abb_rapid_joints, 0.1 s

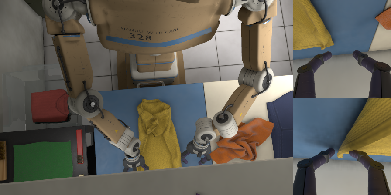R joints 71 0 -126 45 -22 -23 46, 607 -127 837, 66 6 -75, -8 100 0, 30, tips 0 -24 146, 0 23 146. L joints 49 15 -55 76 -45 -59 0, 555 119 915, 58 -9 -81, 16 99 0, 44, tips 0 31 146, 0 -30 147. Torso joints 594. Base. Camera 395 -70 1972, -12 1 -99, 8 100 0
T_ROB_R: MoveAbsJ [71.1,0.2,-126.3,45.1,-22.4,-22.5,46.4], vmax, fine, tool0;
T_ROB_R: g_MoveTo 29.8;
T_ROB_R: Set_thumb [0.0,-23.6,146.0];
T_ROB_R: Set_index [0.0,22.8,146.4];
T_ROB_L: MoveAbsJ [49.1,14.6,-55.4,76.1,-45.4,-58.8,-0.4], vmax, fine, tool0;
T_ROB_L: g_MoveTo 43.9;
T_ROB_L: Set_thumb [0.0,30.7,146.3];
T_ROB_L: Set_index [0.0,-29.8,146.9];
Set_torso [594.5];
Set_base [0.0,0.0,0.0];

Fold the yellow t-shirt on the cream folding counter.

T_ROB_R: MoveAbsJ [70.9,0.2,-126.4,44.8,-22.1,-22.6,46.3], vmax, fine, tool0;
T_ROB_R: g_MoveTo 30.0;
T_ROB_R: Set_thumb [0.0,-23.8,146.1];
T_ROB_R: Set_index [0.0,23.1,146.4];
T_ROB_L: g_MoveTo 44.3;
T_ROB_L: Set_thumb [0.0,31.0,146.3];
T_ROB_L: Set_index [0.0,-30.0,146.9];
Set_base [0.2,0.0,0.0];
